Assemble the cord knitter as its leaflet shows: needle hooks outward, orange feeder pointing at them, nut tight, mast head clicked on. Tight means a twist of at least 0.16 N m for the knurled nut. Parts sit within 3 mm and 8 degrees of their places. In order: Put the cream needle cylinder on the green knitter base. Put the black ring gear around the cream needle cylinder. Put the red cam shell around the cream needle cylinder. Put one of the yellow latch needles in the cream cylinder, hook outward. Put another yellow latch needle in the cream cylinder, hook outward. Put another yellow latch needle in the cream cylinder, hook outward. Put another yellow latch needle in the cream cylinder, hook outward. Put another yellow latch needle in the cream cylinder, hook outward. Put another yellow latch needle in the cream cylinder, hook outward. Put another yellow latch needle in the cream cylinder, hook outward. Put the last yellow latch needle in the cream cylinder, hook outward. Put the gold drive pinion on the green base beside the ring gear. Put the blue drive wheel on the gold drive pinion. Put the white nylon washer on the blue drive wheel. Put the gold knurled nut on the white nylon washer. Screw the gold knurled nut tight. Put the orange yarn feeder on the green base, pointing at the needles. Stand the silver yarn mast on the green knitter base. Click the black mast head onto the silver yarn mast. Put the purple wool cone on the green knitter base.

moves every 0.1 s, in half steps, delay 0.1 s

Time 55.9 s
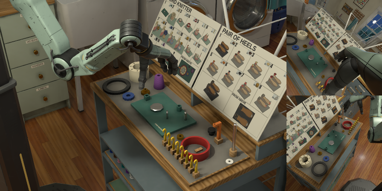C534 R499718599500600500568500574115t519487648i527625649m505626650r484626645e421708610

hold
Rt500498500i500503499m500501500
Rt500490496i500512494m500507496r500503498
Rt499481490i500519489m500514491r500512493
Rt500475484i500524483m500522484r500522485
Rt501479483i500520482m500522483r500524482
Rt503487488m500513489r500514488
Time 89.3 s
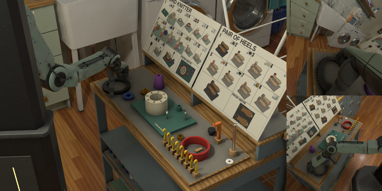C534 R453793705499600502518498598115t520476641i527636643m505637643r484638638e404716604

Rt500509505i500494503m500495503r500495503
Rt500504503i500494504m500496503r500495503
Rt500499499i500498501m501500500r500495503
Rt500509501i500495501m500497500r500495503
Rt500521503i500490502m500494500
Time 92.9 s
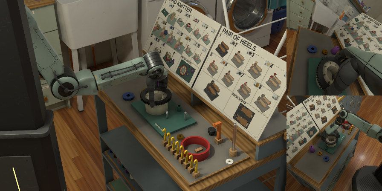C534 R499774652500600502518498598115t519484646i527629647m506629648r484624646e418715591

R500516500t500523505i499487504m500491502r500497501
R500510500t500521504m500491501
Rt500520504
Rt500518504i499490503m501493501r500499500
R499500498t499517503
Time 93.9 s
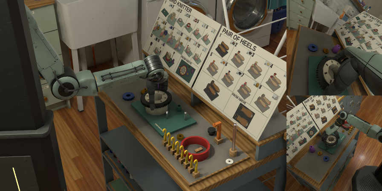C534 R499778652500600502518498598115t519484646i527629648m505629649r484624645e418715591

R498534501t499504501i499497501
R498532501t500509503i499495502m500496501
R500528500502500499500t501515503i499493502m500495501r500498500
R502524499504500500500
R501518497506500499500t500513503
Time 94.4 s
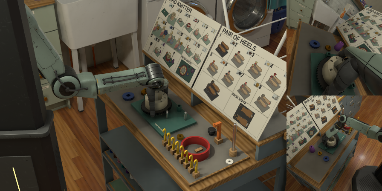C534 R499787652499600503518497598115t520485646i527628648m505629648r484624645e420715591

R499512498506500499500m500494501r500497501
R499506498t498514503i499491503m500492501
hold
Rm501493501
Rr501498500
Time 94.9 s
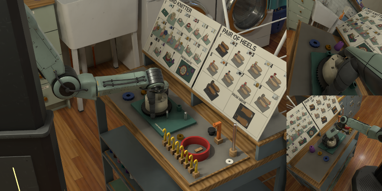C534 R499788652500600506518494598115t520484646i527629648m505629648r484623646e420715590

Rt499507502i500496502m500497501r500499500
Rt500501500i500501500m499500500r500501500
Rt500500499m500501500
Rt500500499i500500499m500501499r500501500
Rt500499499m500502498r500501500
Ri500499500r500502500
Rt499496498i499501498m500505497r500506498
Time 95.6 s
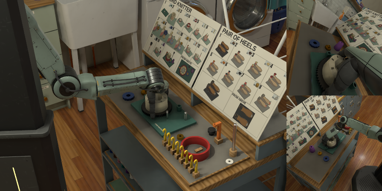C534 R499788653500600506518494598115t520482644i527633646m505630647r483625646e420715590

Rt498493496i499500497m500506497r500510495
Rt499493496i500506493
Rt500497498r500507495
Rt501500500i501505497m501501499
Ri500500501
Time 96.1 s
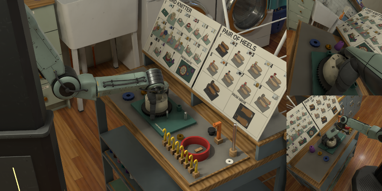C534 R499788652500600506518494598115t519475640i527638640m505636644r483636640e419715590

Rt500501500i500498502
Rt500501500i500498502
R500492500
R500478500
R498460501
